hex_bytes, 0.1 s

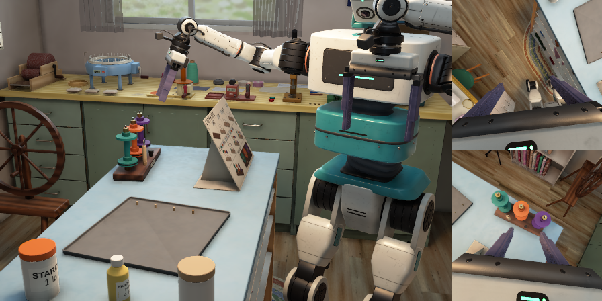R -225 416 1830, -37 93 -8, -23 0 97, 72. L 330 318 1093, 0 100 0, -81 0 59, 128. Base. Camera 1419, 0 32 95, 100 -1 0

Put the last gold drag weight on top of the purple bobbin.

7EA7E77DF8008008005D1800800800800800800000800800800
